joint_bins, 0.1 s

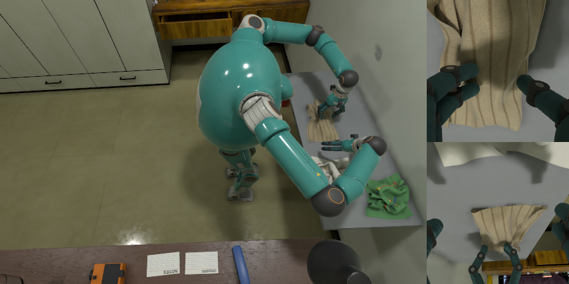R joints 53 77 -52 113 -74 62 39, 397 -205 911, -1 53 -85, -100 0 1, 119, tips 0 -69 145, 12 67 147, -12 67 146. L joints 81 28 -70 95 -102 90 79, 409 -13 881, -2 -2 -100, 100 -4 -2, 40, tips 0 29 146, 12 -28 146, -12 -27 147. Torso joints 483. Base. Camera -124 -741 1840, -3 53 -85, 100 -2 -5

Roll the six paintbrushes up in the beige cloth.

128 128 128 128 128 128 128 241 128 128 128 128 128 128 128 128 128 129 128 129 128 129 129 128 81 128 128 128 128 128 128 128 128 128 128 128 128 128
